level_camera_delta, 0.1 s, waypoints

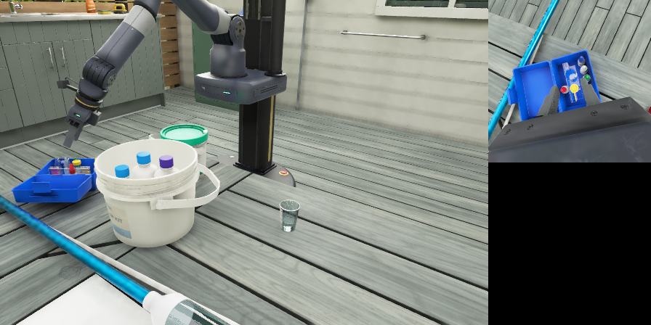R -502 376 940, -50 87 -3, -7 -1 100, 43. Camera 527, 1 43 91, 100 -2 0

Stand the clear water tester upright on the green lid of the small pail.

R498504500500499501500
